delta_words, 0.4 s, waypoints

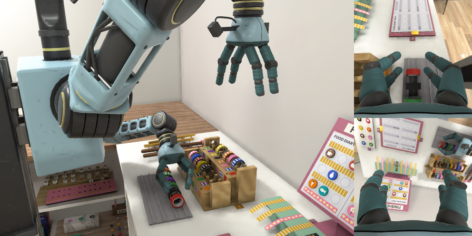R 142 116 603, 0 100 0, -47 0 88, 112, tips 19 -66 131, 19 66 131, -19 66 131, -19 -66 131. L -10 445 746, 19 64 -74, -97 0 -24, 47, tips 19 32 131, 19 -31 131, -19 -32 131, -19 32 131. Base. Camera 532, -1 30 95, 100 3 0

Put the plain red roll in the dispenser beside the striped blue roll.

R right 0 tipaway 0 L left 1 down 36 ccw 1 tipleft 1 close 5t500495500i500505500m500505500r500495500
